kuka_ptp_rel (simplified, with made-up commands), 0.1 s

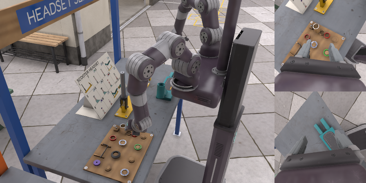R joints 34 23 54 85 -74 13 -33, 358 -448 188, 7 -31 -95, -94 30 -17, 94. L joints 71 44 48 98 81 39 -36, 259 336 136, 51 -42 -75, -80 -55 -24, 60. Torso joints 826. Base. Camera -263 1145 1008, 43 -71 -55, -86 -51 -1

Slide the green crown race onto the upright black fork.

R: PTP_REL {A1 0.44, A2 3.21, A3 1.17, A4 -4.48, A5 -4.54, A6 1.18, A7 -2.04}
L: PTP_REL {A1 2.96, A2 5.43, A3 -1.48, A4 -2.74, A5 -1.80, A6 1.30, A7 5.06}
L: GRIP(57.0)
